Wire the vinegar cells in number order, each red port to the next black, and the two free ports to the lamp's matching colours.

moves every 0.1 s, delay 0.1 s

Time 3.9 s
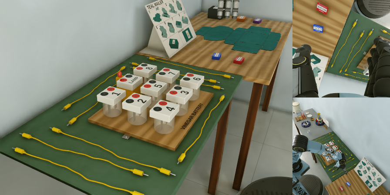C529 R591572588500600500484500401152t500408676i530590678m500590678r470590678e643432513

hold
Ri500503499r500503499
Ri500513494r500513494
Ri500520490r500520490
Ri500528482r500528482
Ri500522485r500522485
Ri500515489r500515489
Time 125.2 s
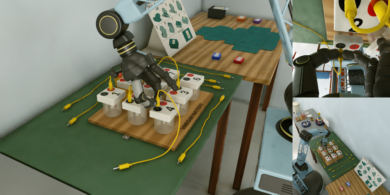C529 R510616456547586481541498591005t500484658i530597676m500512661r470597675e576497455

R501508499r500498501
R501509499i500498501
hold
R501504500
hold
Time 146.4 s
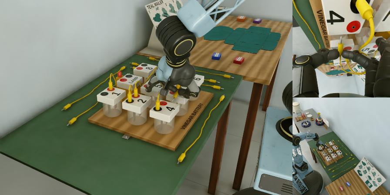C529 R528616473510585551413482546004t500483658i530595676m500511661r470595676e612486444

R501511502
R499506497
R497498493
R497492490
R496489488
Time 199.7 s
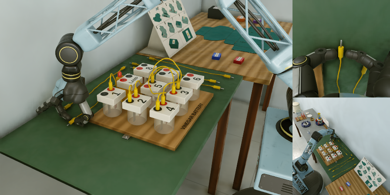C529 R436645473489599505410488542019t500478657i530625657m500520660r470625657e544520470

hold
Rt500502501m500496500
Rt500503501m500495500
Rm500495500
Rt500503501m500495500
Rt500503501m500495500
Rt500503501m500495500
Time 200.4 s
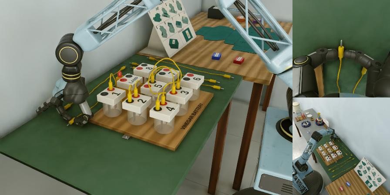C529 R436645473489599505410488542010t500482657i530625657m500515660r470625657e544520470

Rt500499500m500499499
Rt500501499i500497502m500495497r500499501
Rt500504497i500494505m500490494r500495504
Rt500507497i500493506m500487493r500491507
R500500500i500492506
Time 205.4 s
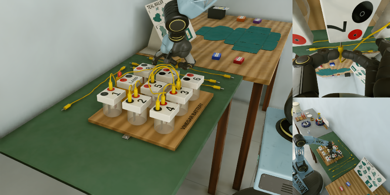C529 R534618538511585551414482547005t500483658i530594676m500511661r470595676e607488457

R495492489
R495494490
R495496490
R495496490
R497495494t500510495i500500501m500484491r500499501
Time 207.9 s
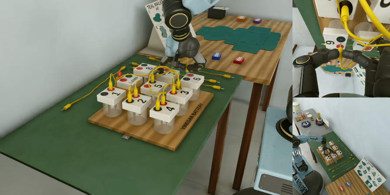C529 R540609509522587545410500544005t500484659i530594677m500511662r470594677e616486448

R500513500501500500500
R500510500
R500506500
hold
hold
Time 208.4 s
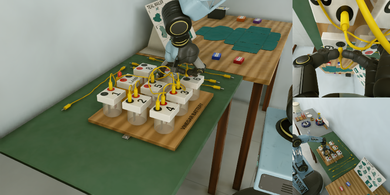C529 R540614509522586546410499544005t500484659i530594677m500511662r470594677e614486449

hold
hold
Rt500515491i500503498m500476484r500503498
R500501500t500521486m500468475
R500503500t500521485i500501499r500501499
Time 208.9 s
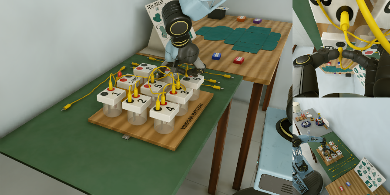C529 R540614509522586546410499544005t500484659i530595676m500511662r470595676e614486449

R500505500m500467474
R501507501t500522485i500498501r500498501
R501508501
hold
hold
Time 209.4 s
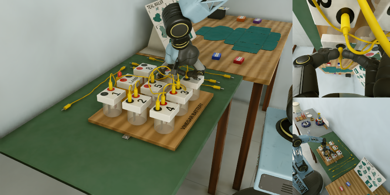C529 R540616509522586546410499544005t500484659i530595676m500512662r470595676e613487450

hold
hold
hold
R500501501498500501500t500519486i500502499m500470477r500503499
R501498502495500502500t500510492i500513493m500483487r500514493
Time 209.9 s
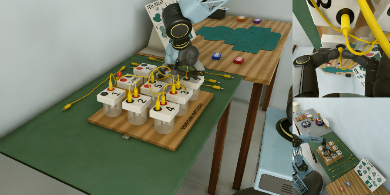C529 R540616509521586546410499544005t500484659i530595676m500512662r470595676e613487450

R502494504490500505500t500499497i500521488m500500496r500522487
R502490505485500507500t500495499i500523486m500507498r500521487
R502487505484500507500t500495499i500522484m500508499r500516489
R501489505486500506500t500495500i500512490m500509500r500511491
R500494503492500504500t500498500i500505496m500503501
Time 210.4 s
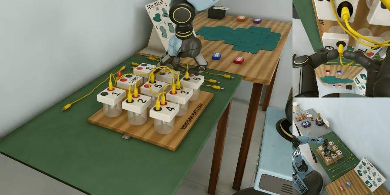C529 R541613510514595529410500544012t500481658i530620661m500516659r470619662e619486448

R500498501497500502500
hold
Rm500499500
R501500500t500503500m500498500
Rt500506500m500495500
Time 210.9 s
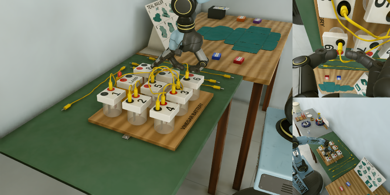C529 R540612510510597522410500544017t500479658i530625657m500519660r470622659e621486448

R501499500t500505500m500495500
Rt500504500m500495500
Rt500503500m500495500
Rt500503500m500495500
Rt500503500m500495500
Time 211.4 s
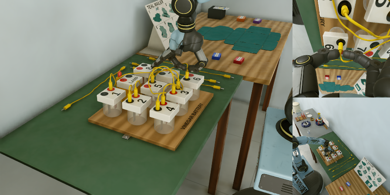C529 R541612510511597522410500544004t500485658i530625657m500511660r470622659e621486448

Rt500504500m500495500
Rt500499500m500495500
Rt500500499m500498499
R500501500t500503498i500497502m500494496r500501499
Ri500496503r500499500
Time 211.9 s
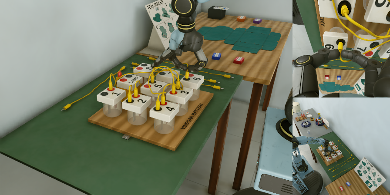C529 R541612510511597522410500544000t500485658i530624657m500509661r470622659e621486448

Ri500495504
Rt500504498i500496503m500494497
R500501500t500505498i500496503m500493496r500502498
R500505501i500496503r500503497
R501509501i500497503m500492495r500503497
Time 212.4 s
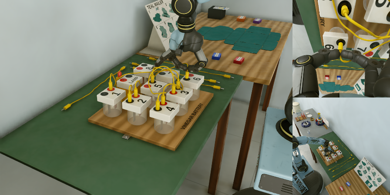C529 R541612510510597522410500544000t500486658i530618662m500509660r470616665e621486448

R501513501t500506497i500497503m500491495r500503497
R501515501
Rt500507497i500497502m500489495r500504497
hold
R501510501t500508498i500498501m500487495
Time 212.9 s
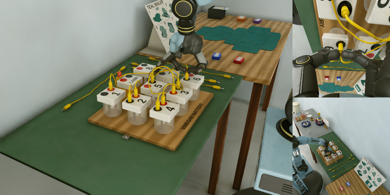C529 R541614510510597522410499544001t500486656i530614666m500510658r470615665e620486449

Ri500498501m500486495r500502498
hold
R501508502t500505499i500502498m500492497r500503497
R501507502t500498501i500509494m500502500r500505496
R501505502t500493502i500511492m500509502
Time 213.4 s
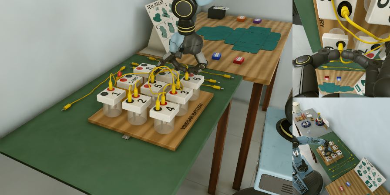C529 R541614510510597522410500544001t500485656i530613666m500510658r470614666e620486449

R501503502t500492502i500510492m500511502
R501500501t500490503m500512503r500505496
R500498500i500504496m500505501r500505496
R499494499t500498501m500501500r500505496
R500492499r500505495
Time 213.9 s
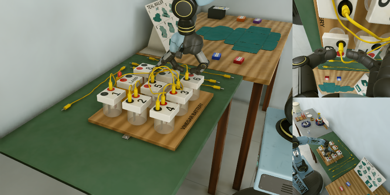C529 R541614511511597522410500544022t500477658i530621660m500521660r470620661e620486449

R504484495m500499500r500504496
R509477490t500501500r500504496
R512475485499503501500
R508481485498507501500
R482490494496512503500
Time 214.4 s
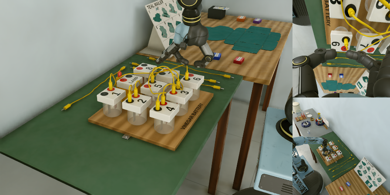C529 R545604506510597521411499547020t500477658i530621660m500521660r470621660e628486444

R453497505495517504500
R436502512494519505500
R435502512495520506500
R436501511496520507500
R435501512496519507500
